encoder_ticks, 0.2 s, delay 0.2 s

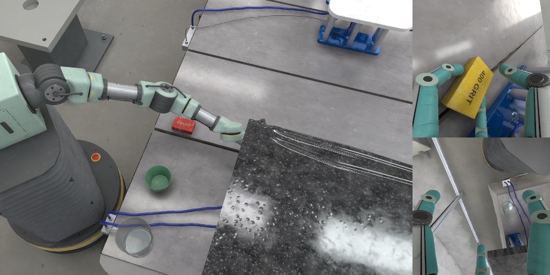R joints 135 21 -93 83 -100 137 106, 414 -89 548, 0 0 -100, 0 100 0, 142, tips 0 -82 147, 71 41 147, -71 41 147. L joints 17 59 -10 44 -160 34 35, 431 861 33, 44 65 -62, 34 52 79, 68, tips 0 42 147, 37 -21 147, -37 -21 147. Torso joints 171. Camera 830 310 1306, -41 24 -88, 48 88 2
3586,2292,989,2996,906,3604,3251,142,0,-82,147,71,41,147,-71,41,147,2244,2723,1938,2544,226,2440,2445,68,0,42,147,37,-21,147,-37,-21,147,171

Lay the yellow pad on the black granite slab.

3586,2292,989,2996,907,3604,3251,142,0,-82,147,71,41,147,-71,41,147,2244,2724,1939,2544,226,2440,2445,3,0,11,136,0,0,130,0,0,130,171
